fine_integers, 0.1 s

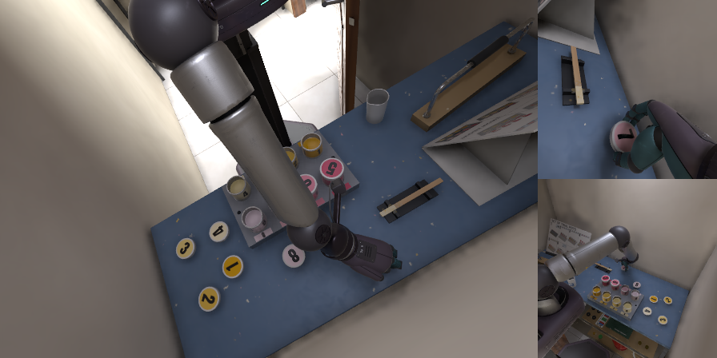R 681 13 39, 0 0 -100, 69 72 0, 50, tips 15 14 124, 24 78 125, 6 78 125, -9 41 57, -21 40 52. Base. Camera 733 -88 697, -47 -2 -88, 43 87 -25
68139,1275,3885,11721,29139,11,4985,1535,1363,12441,2399,7848,12545,628,7849,12514,-944,4103,5727,-2105,3962,5227,0,0,0

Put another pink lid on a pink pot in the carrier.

64842,-638,7532,12377,28870,0,3487,1736,4572,11645,2195,6100,12225,609,6097,12018,-996,4152,5677,-2085,4006,5191,-23,-4,-2
